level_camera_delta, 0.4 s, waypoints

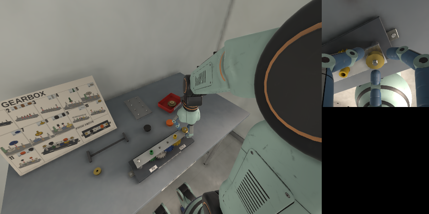R 117 487 351, 0 100 0, 94 0 -34, 41, tips 0 -28 146, 24 14 146, -25 15 146. Base. Camera 569, 0 69 72, 100 0 0

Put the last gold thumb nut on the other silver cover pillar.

R497481499500496500501t500500500i500500500m500500500
